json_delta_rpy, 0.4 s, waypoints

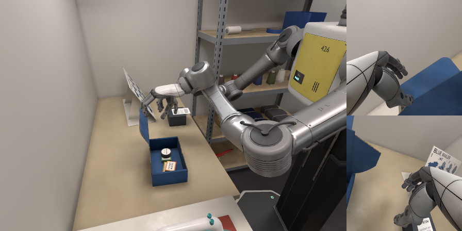R 673 -241 171, 0 0 -100, 92 -38 0, 70, tips 12 8 134, 25 94 136, 7 94 135, -11 94 132. L 717 49 324, 36 5 -93, -92 -13 -36, 51, tips 13 -17 135, 25 -84 136, 7 -84 136, -12 -85 132. Base. Camera 652 696 700, -1 -86 -51, -100 1 0

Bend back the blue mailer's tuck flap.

{"right": {"position": {"x": 0.2, "y": -0.3, "z": -0.3}, "rotation": {"roll": 0.0, "pitch": 0.1, "yaw": 0.0}, "thumb": {"thumb_x": 0.0, "thumb_y": -0.4, "thumb_z": 0.0}, "index": {"index_x": 0.0, "index_y": -0.7, "index_z": -0.1}, "middle": {"middle_x": 0.0, "middle_y": -0.3, "middle_z": 0.0}, "ring": {"ring_x": 0.0, "ring_y": 0.2, "ring_z": 0.0}}, "left": {"position": {"x": 52.4, "y": 7.3, "z": -4.9}, "rotation": {"roll": -3.4, "pitch": 21.0, "yaw": -0.5}, "thumb": {"thumb_x": -0.2, "thumb_y": 0.1, "thumb_z": 0.0}, "index": {"index_x": 0.0, "index_y": 0.3, "index_z": 0.0}, "ring": {"ring_x": 0.0, "ring_y": -0.1, "ring_z": 0.0}}, "base": {"forward": 0.1, "left": 0.0, "turn_left": 0.0}}
